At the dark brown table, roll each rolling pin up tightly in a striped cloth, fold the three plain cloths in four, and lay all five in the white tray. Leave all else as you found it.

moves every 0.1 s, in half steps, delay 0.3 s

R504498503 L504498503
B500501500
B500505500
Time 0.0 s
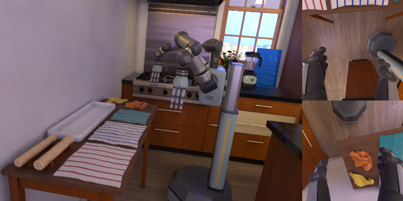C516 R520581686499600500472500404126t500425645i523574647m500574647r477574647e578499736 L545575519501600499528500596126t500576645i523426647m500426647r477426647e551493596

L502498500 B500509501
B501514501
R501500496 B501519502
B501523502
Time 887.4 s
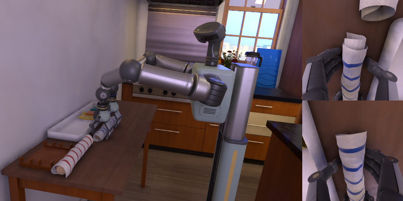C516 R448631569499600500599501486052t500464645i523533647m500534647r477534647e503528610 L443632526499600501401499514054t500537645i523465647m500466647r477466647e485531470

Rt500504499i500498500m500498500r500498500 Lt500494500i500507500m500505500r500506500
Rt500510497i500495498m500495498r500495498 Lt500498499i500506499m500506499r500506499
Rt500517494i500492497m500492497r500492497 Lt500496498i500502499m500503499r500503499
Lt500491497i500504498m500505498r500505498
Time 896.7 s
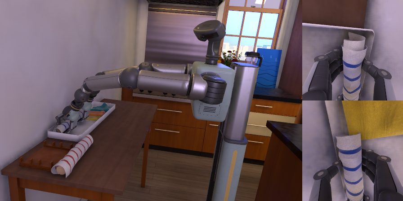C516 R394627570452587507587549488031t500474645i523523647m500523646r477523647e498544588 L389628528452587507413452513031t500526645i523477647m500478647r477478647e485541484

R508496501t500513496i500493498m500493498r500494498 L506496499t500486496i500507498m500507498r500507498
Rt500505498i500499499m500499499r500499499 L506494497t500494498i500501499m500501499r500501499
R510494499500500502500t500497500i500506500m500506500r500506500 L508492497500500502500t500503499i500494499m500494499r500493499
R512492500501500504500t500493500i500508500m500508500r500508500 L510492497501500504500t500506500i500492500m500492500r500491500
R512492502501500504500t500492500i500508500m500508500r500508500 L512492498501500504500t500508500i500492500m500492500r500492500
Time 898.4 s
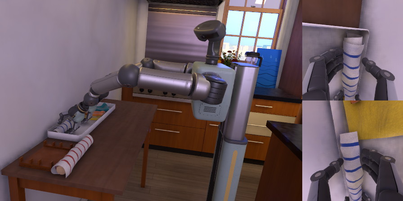C516 R397624570435576509575565490046t500468645i523531647m500531646r477531647e500539605 L392625527435576510425435511047t500533645i523469647m500468647r477469647e484536470

hold
R502498500 L502498500
R500498500
hold
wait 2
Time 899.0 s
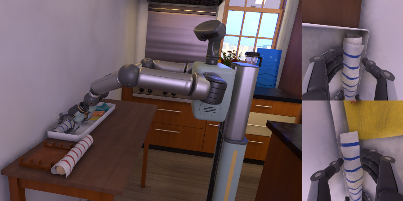C516 R397624570435576509575565490046t500468645i523531647m500531646r477531647e500539604 L392625527435576509425434511047t500533645i523469647m500468647r477469647e484536470

R498496500500500502500 L498498500502500502500
R494496501501500504500 L494498501501500504500
R494498501501500506500 L492498501499500504500
R494498501 L492498501499500504500
R494498503499500504500 L492496501501500506500
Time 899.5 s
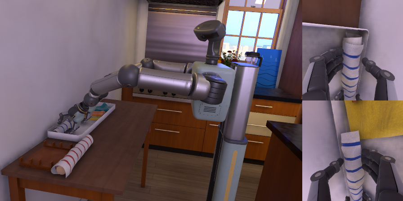C516 R396624570434575509574566490046t500468645i523531647m500531646r477531647e500539604 L391625527434575510426433511047t500533645i523469647m500468647r477469647e484537470

R494498501501500506500 L494496501
R496498501 L498498500
L500498500500500502500
hold
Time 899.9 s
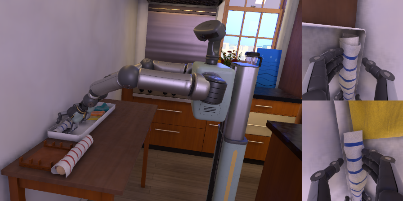C516 R394624571431572510572569490046t500468645i523531647m500531646r477531647e500540604 L388625527432572510428431510047t500533645i523469647m500468647r477469647e484538470

hold
L502498500
L504498501
R508498501 L508498499
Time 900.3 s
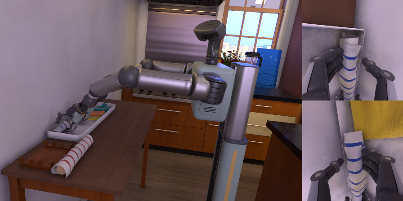C516 R394624570431572510571570490046t500468645i523531647m500531646r477531647e500540603 L388625528431572510429430511047t500533645i523469647m500468647r477469647e484538471

R514498500 L514496498
R518494498 L519494496
R523486497 L521488497
R525474497498500498500 L523474497500500498500
R525460495499500494500 L527460498501500494500
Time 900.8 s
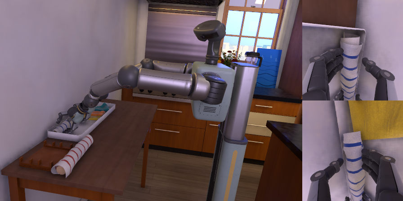C516 R396623570431572510571570490046t500468645i523531647m500531646r477531647e500539605 L390625527431572510429430511047t500533645i523469647m500468647r477469647e484537469

R527448496499500490500 L529446496499500490500
R531444496498502488500 L531442496498500488500
R536452499498502486500 L535452497498500486500
R538464499498500484500 L539466497496500483500e505472505
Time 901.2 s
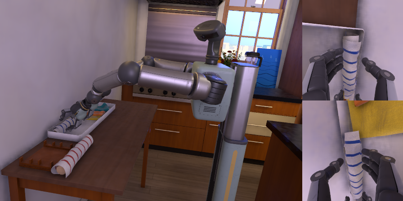C516 R401616569434575509574567490046t500468645i523531647m500531646r477531647e502533608 L395617526434575510426433510047t500533645i523469647m500468647r477469647e485531465

R539470497498500482500 L538472499496500483500e507470509
R539472497498500484500 L538474499498500484500e505476507
R539474497498500484500 L539476497498500484500
R538480499498500484500 L539478497498500484500
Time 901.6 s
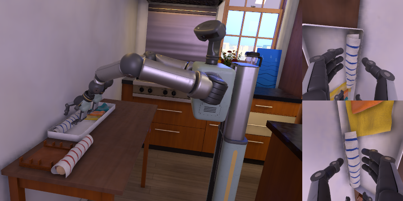C516 R409607569443582508581557488046t500468645i523531647m500531646r477531647e503527610 L403609526443582509419443512047t500533645i523469647m500468647r477469647e487523464

R539484497498500484500 L541486497496500483500
R541490497498500484500 L541490497496500485500
R541494497498500486500e502490498 L539494497498500486500
R541496497498500486500e502490498 L539498495498500486500
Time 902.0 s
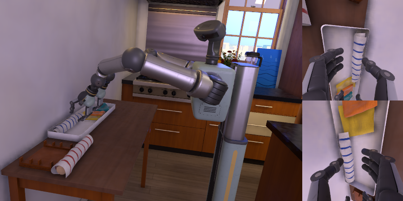C516 R417603568454588507588547488046t500468645i523531647m500531646r477531647e505523611 L412605525454588507413453513047t500533645i523469647m500468647r477469647e488518463

R541498497498500486500 L541498495498500486500
R539498497498500486500 L541498497498500486500
R539498497498500486500 L538498499498500486500
R541498497498500486500e503486494 L539498497498500486500
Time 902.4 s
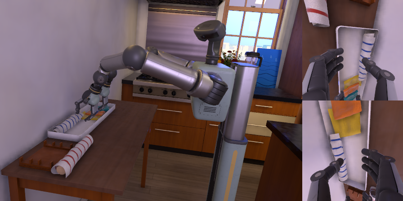C516 R426603568464593505592537487046t500468645i523531647m500531646r477531647e506520612 L420605524463593505408463513047t500533645i523469647m500468647r477469647e489517463

R541498497498502486500e505480493 L541498497498500486500
R541496497498500486500e503486494 L541498495498500486500
R541498497498500486500e502492498 L541498495498500486500
R540498499498500488500e504486499 L541498495498500488500
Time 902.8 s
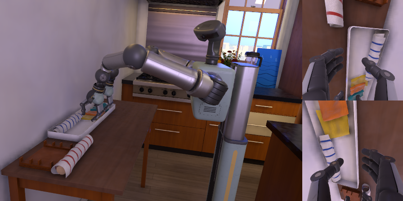C516 R434603567474596504595527486046t500468645i523531647m500531646r477531647e507517613 L429605524474596504405473514047t500533645i523469647m500468647r477469647e489516462

R541498497500500488500e504486497 L541498495498500488500
R536498499499500490500e503490496 L535498497499500490500
R520498499499500494500e500498498 L521498497499500494500
hold
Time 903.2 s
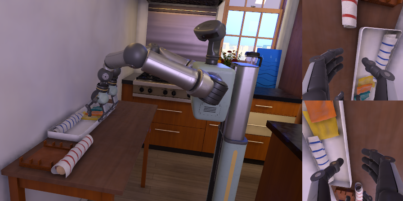C516 R443603566483599503598517486046t500468645i523531647m500531646r477531647e508514613 L438605523483599502402483514047t500533645i523469647m500468647r477469647e490515461

hold
hold
hold
R504498499 L502498500
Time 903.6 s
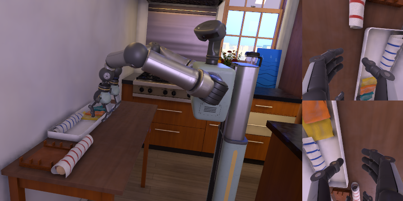C516 R445603566486599502598514486046t500468645i523531647m500531646r477531647e509513613 L440605522486599502402486514047t500533645i523469647m500468647r477469647e490514461

B500503500
B500512500
B500524499
L501500490502500500500 B500536499
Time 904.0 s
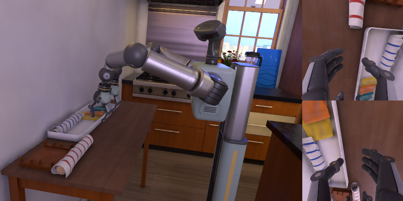C516 R446603566486599502598514486046t500468645i523531647m500531646r477531647e508513613 L440605522486599502402486514047t500533645i523469647m500468647r477469647e490514461

L502500488 B500546499
B501553499
B501559499
B500563499
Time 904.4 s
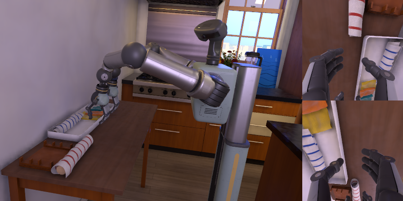C516 R444603552486599502598514486046t500468645i523531647m500531646r477531647e507513598 L438605508486599502402486514047t500533645i523469647m500468647r477469647e488515446

B500564499
B501564499
B501562499
B500558499
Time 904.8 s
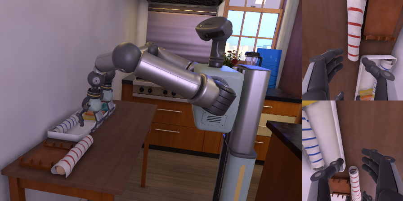C516 R440603525486599502598514485046t500468645i523531647m500531646r477531647e504513572 L434605482486599502402486515047t500533645i523469647m500468647r477469647e484515420

B500551499
B501544499
B501533499
B500522500
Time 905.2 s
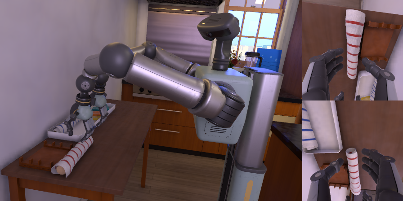C516 R437603499486599502598514485046t500468645i523531647m500531646r477531647e500513547 L431605456486599503402486515047t500533645i523469647m500468647r477469647e480515395

B500511500
hold
hold
hold
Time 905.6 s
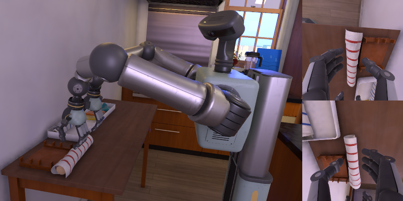C516 R435603489486599502598514485046t500468645i523531647m500531646r477531647e499513537 L429605446486599503402486515047t500533645i523469647m500468647r477469647e478515384

hold
hold
hold
hold
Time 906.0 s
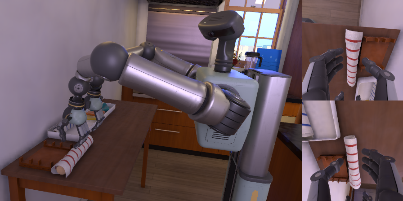C516 R435603490486599502598514485046t500468645i523531647m500531646r477531647e499513537 L429605447486599502402486515047t500533645i523469647m500468647r477469647e478515384

hold
R496510499500500498500t500498500i500502500m500502500r500502500 L508502499t500502500i500498500m500498500r500498500
R490520499499500494500t500494500i500506500m500505500r500506500 L515504496500500502500t500505500i500494500m500495500r500495500
R488524496499500494500t500491500i500509500m500509500r500509500 L515506494t500509500i500491500m500492500r500492500
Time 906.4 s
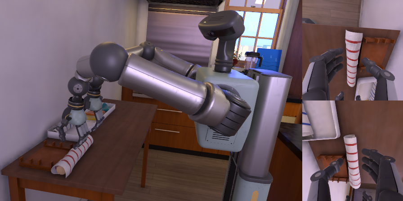C516 R435603490486599502598514485046t500468645i523531647m500531646r477531647e499513536 L429605446486599502402486515047t500533645i523469647m500468647r477469647e478515384

R488524496499498494500t500488500i500511500m500511500r500511500 L515506496502500502500r500493500
R492524499499498494500t500490500i500510500m500510500r500509500 L517506496t500505500
R492524499499500496500r500506500 L517506496500500502500
R492524499499500496500t500496500 L517506496
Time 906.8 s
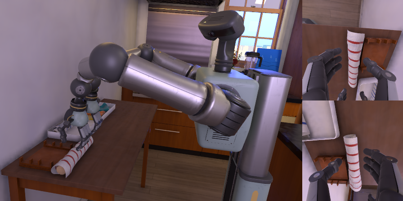C516 R433608489491600501599509485061t500460645i523539647m500539646r477539647e496517532 L432606446485599503402485515059t500539645i523462647m500462647r477462647e478515382

R494524499501500496500 L515504496500500502500
R496522499501500496500 L515504496
R498522498 L517506496500498502500
R500522500498500498500 L517506496
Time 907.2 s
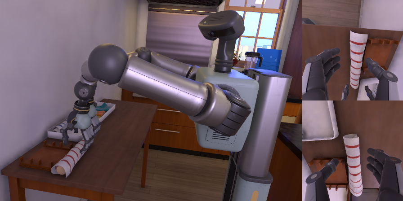C516 R431614489495600501599505486073t500454645i523545647m500545646r477544647e494521529 L435608445484599503403483515062t500541645i523460647m500461647r477461647e479516379

R502524500 L517506496500500502500
R502524500500500498500 L515506496
R502522500500500498500 L515506496502500502500
R500522500500500498500 L515506496502500502500
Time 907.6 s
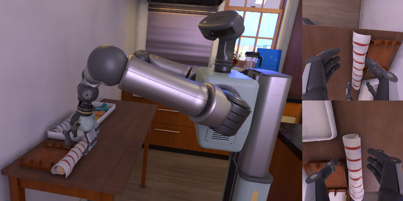C516 R430619489497600500599503485074t500454645i523545647m500545646r477544647e492525527 L438609444482598502403482514062t500541645i523460647m500461647r477461647e479516377

R500522500500500498500 L515506496500500502500
R502522500 L515506496500500502500
R502522500 L517506496500500502500
R504522501 L517504496
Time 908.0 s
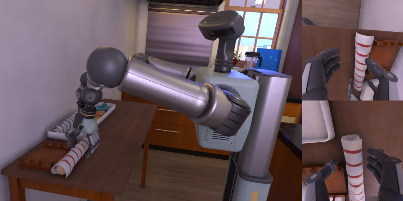C516 R430625489499600500599501486074t500454645i523545647m500545646r477544647e491528525 L440611443481598503403481514062t500541645i523460647m500461647r477461647e479517375

R504520501 L514504498500500502500
R502510502500500500500 L508502499
hold
hold
